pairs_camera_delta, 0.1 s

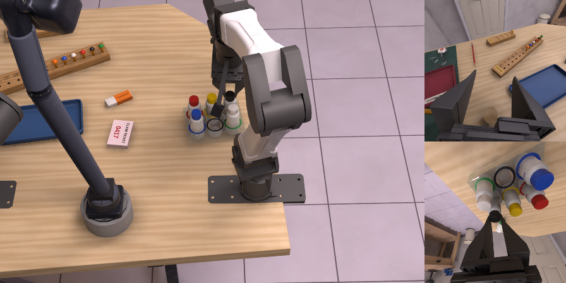R 38 -104 1522, 4 32 94, -100 -4 6, 19. L -551 -122 1505, 25 -42 87, 91 41 -6, 75. Camera 1201, -2 -63 -78

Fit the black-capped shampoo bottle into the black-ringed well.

R: position x=+0 y=-1 z=-3 rotation rx=-0.2 ry=+0.0 rz=+0.0 grip=-5 | L: position x=+0 y=+0 z=+0
